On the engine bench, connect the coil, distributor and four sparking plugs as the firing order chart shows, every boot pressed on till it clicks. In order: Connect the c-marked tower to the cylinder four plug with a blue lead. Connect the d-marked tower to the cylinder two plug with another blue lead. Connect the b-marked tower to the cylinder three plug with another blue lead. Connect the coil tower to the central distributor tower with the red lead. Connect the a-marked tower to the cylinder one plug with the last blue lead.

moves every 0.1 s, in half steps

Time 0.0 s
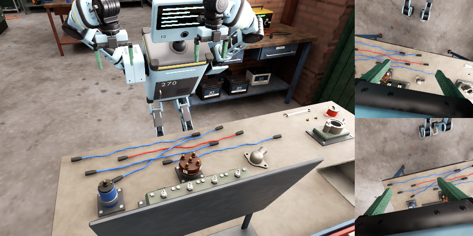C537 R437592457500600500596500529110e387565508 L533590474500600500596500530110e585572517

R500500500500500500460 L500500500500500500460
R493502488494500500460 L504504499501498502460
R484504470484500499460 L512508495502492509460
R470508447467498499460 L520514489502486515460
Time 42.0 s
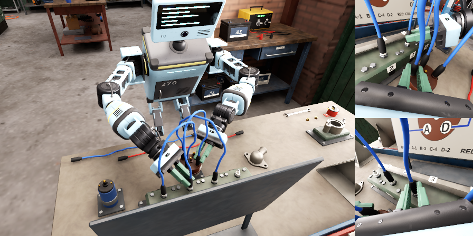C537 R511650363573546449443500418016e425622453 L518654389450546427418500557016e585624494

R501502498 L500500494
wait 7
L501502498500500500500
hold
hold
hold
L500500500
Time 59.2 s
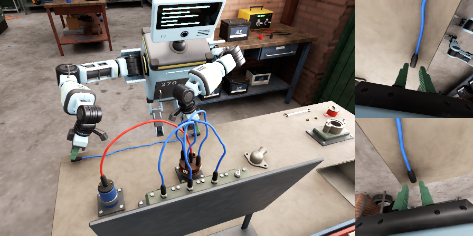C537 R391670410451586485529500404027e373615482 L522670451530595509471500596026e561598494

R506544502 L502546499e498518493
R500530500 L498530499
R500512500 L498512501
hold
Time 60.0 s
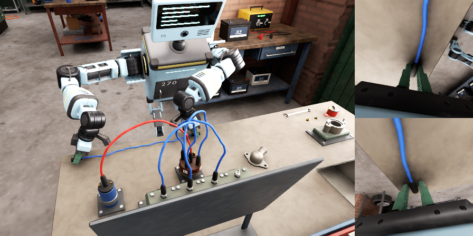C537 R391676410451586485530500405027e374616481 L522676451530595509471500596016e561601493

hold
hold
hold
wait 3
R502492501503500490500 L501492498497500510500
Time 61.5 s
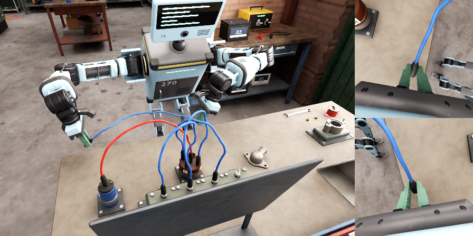C537 R411656416527596507527500404016e372614484 L524656449458589485468501595016e604602509

R615470507510526445500 L536464450481478549500e567546541
R621478501509534450500 L542472429484470539500
R621488494508540459500 L547480414486464531500
R623490493506544464500e497504503 L547482412486460527500
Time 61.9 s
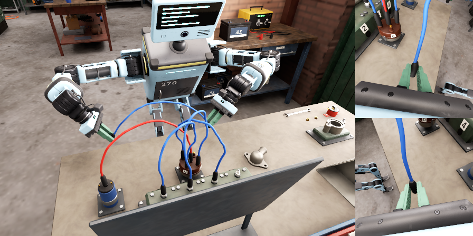C537 R437650416561580502503501400016e371617485 L533650435439570463448500586016e615611515

R623488493503546470500 L548480416487460523500
R622482497499544475500 L548478424486460519500
R620482502496544478500 L546478430485462516500e500480506
R609480505494540484500 L538478442484466512500e496470505
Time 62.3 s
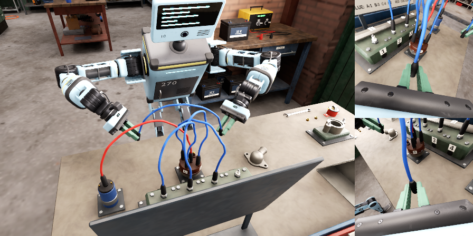C537 R464647416572566480470503405016e372616484 L544645418444555438425499567016e616611516

R594480507493532488500 L532478457485470508500e493464504
R586480507490530491500 L527480464486474506500e491468502
R578484504490528491500 L525484466486478506500e494488498
R576486504490524491500e539478468 L521488465485478508500e500518494
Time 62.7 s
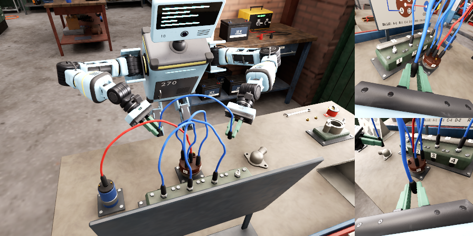C537 R483643417570558459449501414016e378609479 L551641409455544422413501550016e615606517

R575492501492524491500e544502459 L519492464485480508500e505548491
R581498493491524489500e555514450 L518496453485480508500
R586508484491522489500 L517508444485480508500
R571516479493516489500 L505518447488486505500
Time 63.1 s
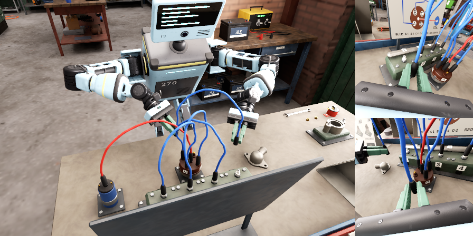C537 R501643416566551444436500423016e390610468 L554641399465533412407500537016e614618512

R548522479 L498524458
R523516486499504498500 L494516477498498501500
R506506495
R500500500 L500500500
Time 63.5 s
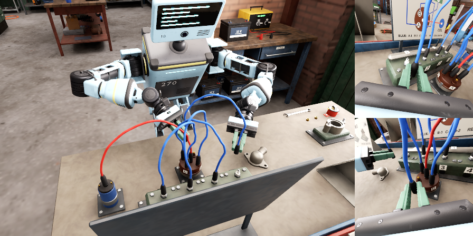C537 R508646413565548441432500426016e397613463 L554644393468530410406500534016e610624509

hold
hold
hold
hold
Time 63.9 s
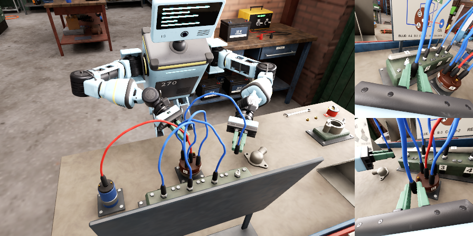C537 R508646413565548441433500426016e397613463 L554644393468530410406500534016e610624509

hold
hold
hold
R505502491 L501498484
R510502480 L502498465
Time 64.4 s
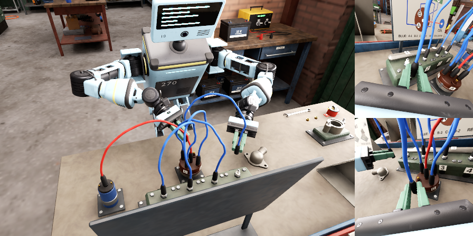C537 R508646412565548441433500426016e397613463 L554644392468530410406500534016e609623508

R515504471e522496490 L501498454
R518504468498498499500e522496490 L500500450
R520504468e522498490 L496500449
R521506471 L495502453
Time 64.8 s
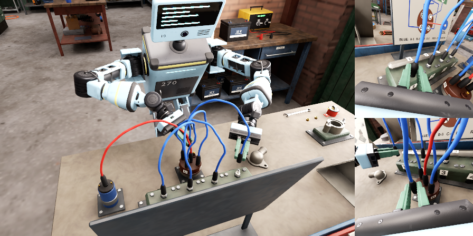C537 R512647405566547441433500425016e402613461 L554644381467530410406500534016e599617502

R520506477 L496502465
R516506482 L497500474498498499500e465494483
R512504487 L497502480
R508502494
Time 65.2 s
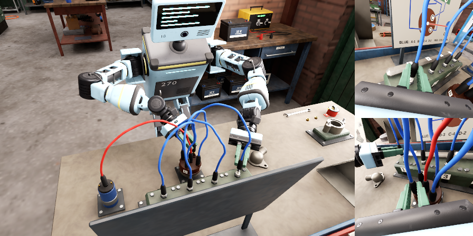C537 R516648401566547441433500426016e407614459 L553644375468529410406500533016e590613498

hold
hold
hold
hold
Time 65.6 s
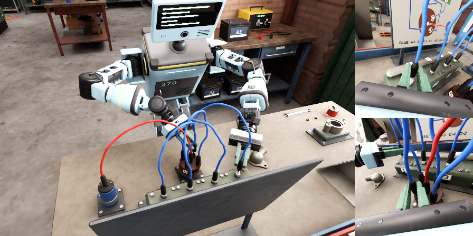C537 R516648401566547441433500426016e407614459 L553644375468529410406500533016e590615497

hold
R498502499 L500502500
R499504498 L499504498
R499506498 L497506497
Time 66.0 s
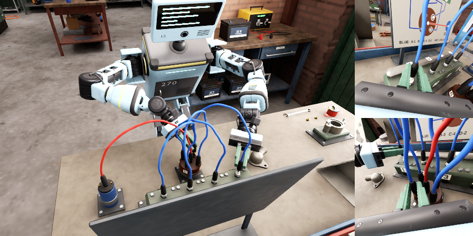C537 R516648401566547441433500426016e407614459 L553645375468529410406500533016e591616497

R500508500 L496510499
R500510500 L498512499
R500512500 L500512500
R500512500 L500512500
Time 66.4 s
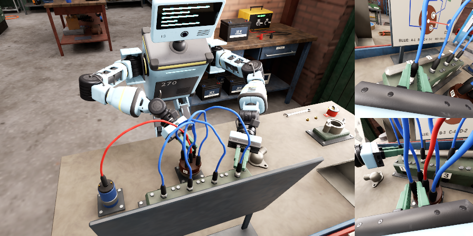C537 R516651401566547441433500426016e407616459 L552647374468529410406500534016e590617497

R500512500 L500510500
R500512500 L500516500
R498514499502500501500 L500520500
R500518500e502502499 L499522498
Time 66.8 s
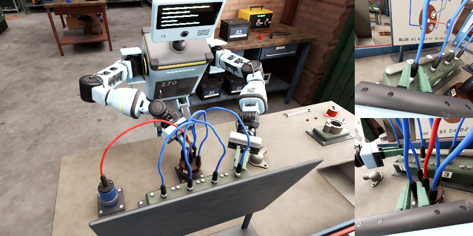C537 R516652401566546441433500426016e407617458 L553648375468528410406500534016e590617497

R500522500e502500499 L499522498e499514498
R500524500 L499526498e501520498
R500528500 L499530498e501516498
R500532500 L499534498e499516496
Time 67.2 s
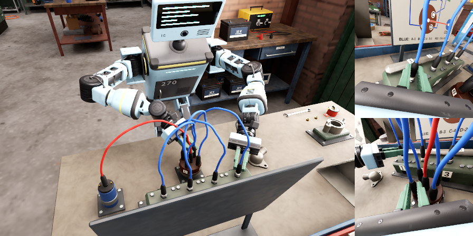C537 R516653401566545440433499426016e407618458 L553649375468527409406501534016e590619497

R500536500 L499538498e501516498
R501502496500500500500 L501504496502500501500e499498502
R501502498503500503500 L499504496504500499500
hold
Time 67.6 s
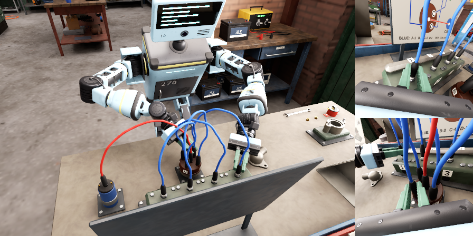C537 R516654401566546441433500426016e407617458 L553650375467528410406500534016e590619497

hold
hold
hold
R498500499502500501500 L499502498502500499500
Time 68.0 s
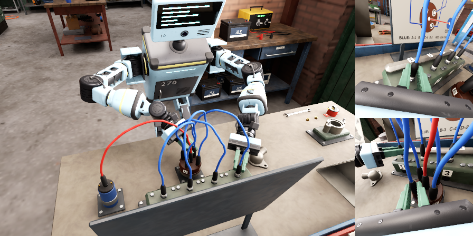C537 R516654401566546441433500426016e407617458 L553650375468528410406500534016e590619497

R498498499 L499500498
R498498499502500501500
hold
hold
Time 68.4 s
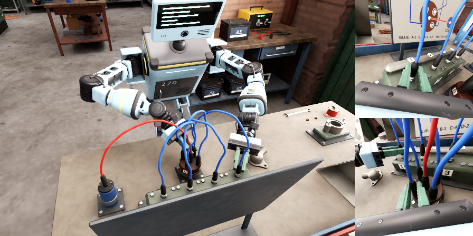C537 R516654401566547441433500426016e407617458 L553650375468529410406500534016e590619497

hold
L500500500
hold
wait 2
R498498499500500500510 L498500499500500500510
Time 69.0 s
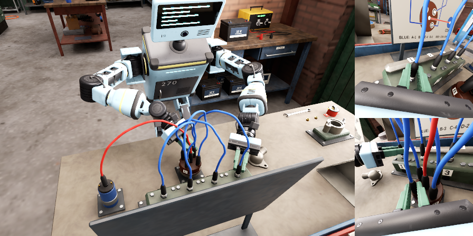C537 R516654401566547441433501426016e407616458 L553650375468529410406500534016e590619497

R498498499500500500508
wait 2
R500500500
hold
R498500501 L499500502
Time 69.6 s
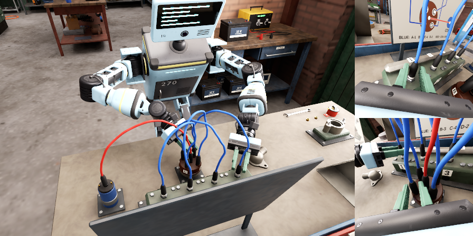C537 R516653401566547441433501426024e407616458 L552650375468529410406500534026e590619497

R491496508 L501498511e521520508
R485492514 L507492519e537532515
R482490520 L513490525e540518520
R471486527 L514482536
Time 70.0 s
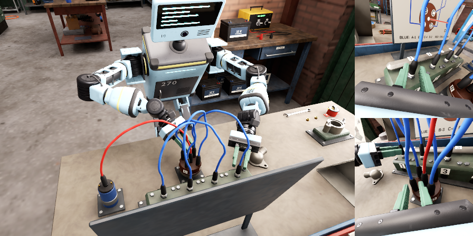C537 R513652403566547441433500426024e403616460 L554648378468529410406500534026e597623500

R460480536 L516478551
R451472544 L523470563
R448464549 L525464570
R448462549e447482538 L523462569e560492551
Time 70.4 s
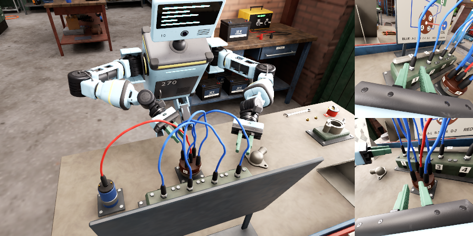C537 R502646413566547441433500426024e392614466 L559642391468529410406500533026e611625509

R451464544e449482539 L521464563e548482543
R463472535e461488532 L517470549e538482541
R474480524 L509480532e522486525
R486490511 L506492516500500500500e512496514
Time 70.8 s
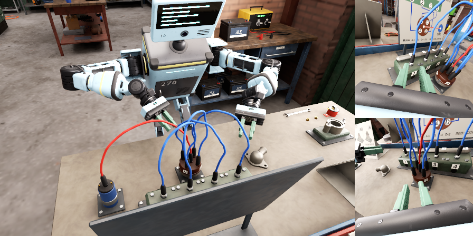C537 R494639420566547441433500426024e383611473 L562635402468529410406500533026e619622518

R497498503 L501498504e505498506
hold
hold
hold
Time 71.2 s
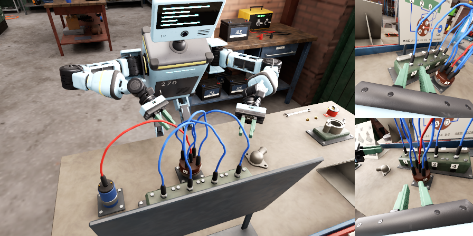C537 R493639421566547441433500426024e382611474 L562635403468529410406500533026e619622518

hold
hold
hold
hold
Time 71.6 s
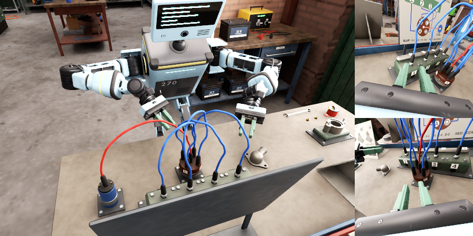C537 R493639421566547441433501426024e382611474 L562635403468529410406500533026e619622518

hold
hold
hold
hold
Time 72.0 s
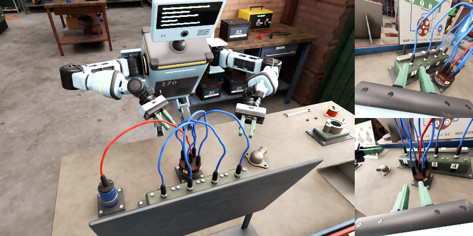C537 R493639421566547441433501426024e382611474 L562635403468529410406500533026e619622518

done
